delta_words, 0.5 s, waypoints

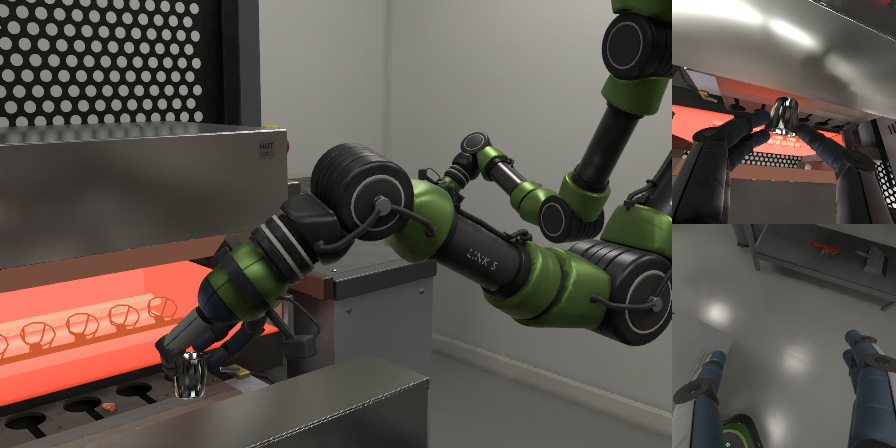R 208 350 1773, -49 82 30, 43 -8 90, 126, tips 0 -75 146, 12 74 147, -12 74 147. L -140 258 664, -54 74 40, -59 1 -81, 27, tips 0 22 145, 12 -23 147, -12 -22 146. Camera 356, 0 19 98, 100 0 0

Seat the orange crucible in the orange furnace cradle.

R right 0 tipaway 0 L left 22 up 14 away 114 tipaway 13 cw 8 tipleft 14 close 15t500495498i500506498m500503499
